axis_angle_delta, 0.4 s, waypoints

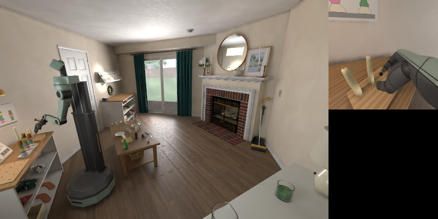R -37 -712 112, 45 -24 -86, -48 -88 -1, 21, tips 20 28 149, 20 84 150, 8 52 89, -14 48 79. Base. Camera 1353 1292 853, -94 -16 -29, -15 99 -4

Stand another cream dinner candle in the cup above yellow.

position: 3.9 -2.3 -1.4; rotation: -0.39 0.87 -0.30 0.6; gripper: 2.1; thumb: 0.0 0.0 0.0; index: 0.0 0.0 0.0; middle: 0.0 0.0 0.0; ring: 0.0 0.0 -0.1
base: 0.0 0.0 0.0
